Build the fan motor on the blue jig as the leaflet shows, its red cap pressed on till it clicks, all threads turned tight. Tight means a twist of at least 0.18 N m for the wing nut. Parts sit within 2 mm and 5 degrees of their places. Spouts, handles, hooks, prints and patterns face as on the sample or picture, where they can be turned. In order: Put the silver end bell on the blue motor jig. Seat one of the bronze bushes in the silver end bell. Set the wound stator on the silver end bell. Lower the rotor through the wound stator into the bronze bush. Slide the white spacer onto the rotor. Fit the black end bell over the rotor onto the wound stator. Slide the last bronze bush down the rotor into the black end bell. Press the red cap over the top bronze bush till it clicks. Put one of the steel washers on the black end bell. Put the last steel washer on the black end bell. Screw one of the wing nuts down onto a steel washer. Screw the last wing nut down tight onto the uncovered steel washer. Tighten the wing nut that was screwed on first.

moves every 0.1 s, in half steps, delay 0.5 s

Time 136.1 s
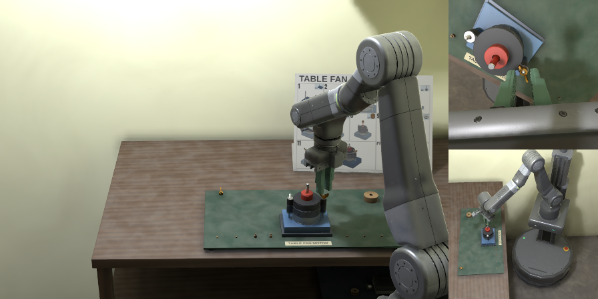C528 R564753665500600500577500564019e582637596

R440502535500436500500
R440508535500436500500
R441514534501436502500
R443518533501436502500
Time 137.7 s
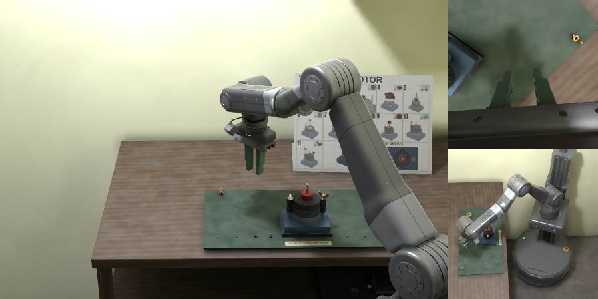C528 R519756694501600499424501565026e557660616

R455542527501454502500
R462540523503470501500
R474532514502484499500
R487522505500494500500
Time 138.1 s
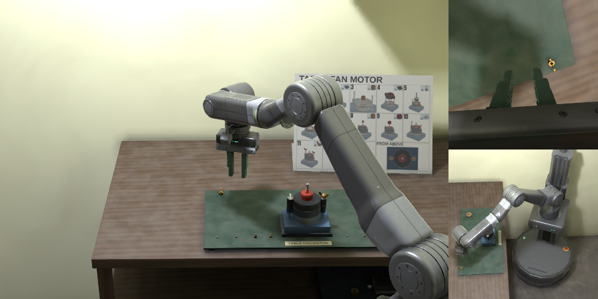C528 R509762700500600499404501529026e549672623

R496510502
hold
hold
hold
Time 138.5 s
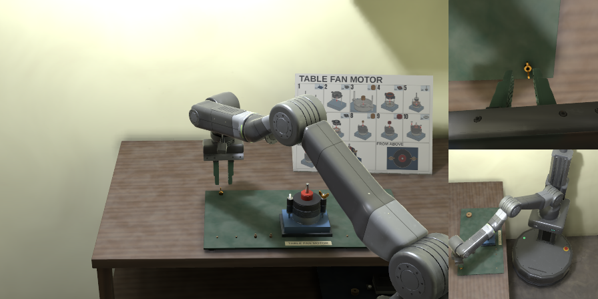C528 R498773707500600500400500493026e542686629

R501510497
R502524499
R502530499501502502500
R501522497
R503510496
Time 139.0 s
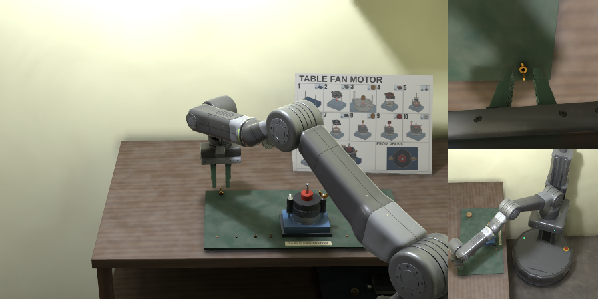C528 R497775708500600500400500491026e540690630

hold
hold
R501498497500500500474
hold
